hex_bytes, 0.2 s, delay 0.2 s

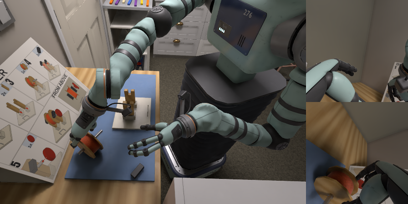R -195 450 249, -30 94 18, -53 0 -85, 36, tips 13 6 104, 13 72 105, 5 37 62. L -23 379 212, -94 34 8, 23 43 87, 81, tips 13 10 103, 18 -89 104, 3 -89 105. Base. Camera 548, 3 75 66, 100 -4 0

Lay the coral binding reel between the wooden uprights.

7FD7FD803800800800B478008218008007CE800800800800800800800800800800000800800800800800800800800800800800800
